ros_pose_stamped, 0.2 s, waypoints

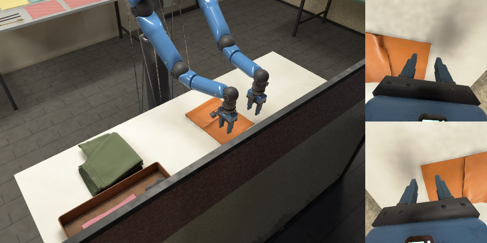R 640 -170 112, -2 -1 -100, -100 8 2, 46. L 654 49 111, -2 -1 -100, 100 -8 -2, 46. Base. Camera 1312 -1109 1246, -52 50 -69, 69 72 0
right_pose: {position: {x: 0.6404, y: -0.1703, z: 0.1122}, orientation: {x: 0.678, y: -0.735, z: -0.004, w: 0.009}}
right_gripper: {position: 0.0461}
left_pose: {position: {x: 0.6537, y: 0.0494, z: 0.1110}, orientation: {x: -0.734, y: -0.679, z: 0.009, w: 0.004}}
left_gripper: {position: 0.0464}
base: {forward: 0.0000, left: 0.0000, turn_left: 0.000}

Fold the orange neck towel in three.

right_pose: {position: {x: 0.6404, y: -0.1703, z: 0.0722}, orientation: {x: 0.678, y: -0.735, z: -0.007, w: 0.007}}
left_pose: {position: {x: 0.6537, y: 0.0494, z: 0.0710}, orientation: {x: -0.734, y: -0.679, z: 0.009, w: 0.004}}
base: {forward: 0.0000, left: -0.0001, turn_left: 0.000}
